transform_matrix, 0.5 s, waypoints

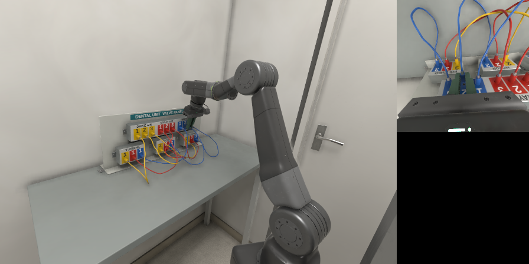R 680 207 1012, 26 16 -95, -54 84 0, 11. Base. Camera -253 387 1298, 92 -23 -31, -22 -97 8
matrix: -0.804 -0.537 0.257 0.680 -0.512 0.844 0.161 0.207 -0.303 -0.002 -0.953 1.012; gripper: 0.011
base: 0.000 0.000 0.000

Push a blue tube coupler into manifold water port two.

matrix: -0.803 -0.536 0.259 0.688 -0.511 0.844 0.162 0.213 -0.305 -0.002 -0.952 1.011; gripper: 0.000
